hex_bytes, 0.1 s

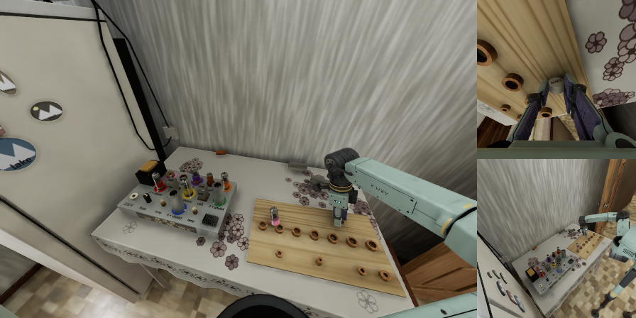R 369 532 327, 25 95 -18, 60 0 80, 26. Base. Head 20 38. Camera 566, 0 62 79, 100 0 0

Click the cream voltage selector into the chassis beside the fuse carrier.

7F38007D3800800800DEC800800800800800
